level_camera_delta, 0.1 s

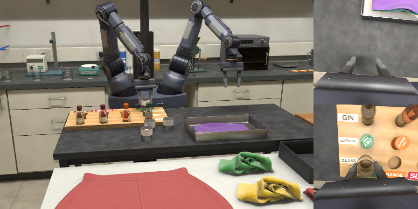R -63 474 1688, 4 99 -13, -96 0 -27, 48. L 398 394 1726, 2 99 -17, -99 0 -13, 59. Base. Camera 550, 0 28 96, 100 1 0

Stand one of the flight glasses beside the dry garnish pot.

R501503500500500500497 L500500500500500500500 B500500500
